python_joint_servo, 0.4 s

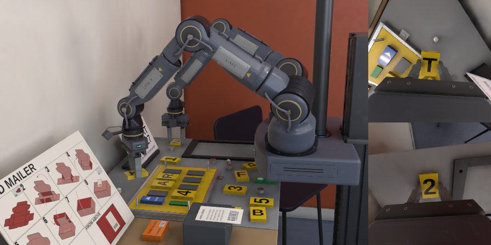R joints 14 57 3 83 -35 41 -73, 537 -275 816, 0 0 -100, -100 2 0, 43. L joints -11 57 -18 81 -8 44 44, 557 193 868, 0 0 -100, 61 -79 0, 43. Torso joints 573. Base. Camera 90 1421 1413, 22 -93 -28, -97 -22 -4
right.servo_j([0.239, 0.993, 0.057, 1.451, -0.618, 0.717, -1.282])
right.gripper.move(0.043)
left.servo_j([-0.186, 0.992, -0.311, 1.409, -0.133, 0.767, 0.766])
left.gripper.move(0.043)
torso.move(0.573)
base.move(0.000, 0.000, 0.000)

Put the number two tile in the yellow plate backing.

right.servo_j([0.238, 0.994, 0.056, 1.451, -0.619, 0.715, -1.281])
right.gripper.move(0.033)
left.servo_j([-0.356, 0.965, -0.231, 1.636, -0.259, 0.644, 0.613])
left.gripper.move(0.033)
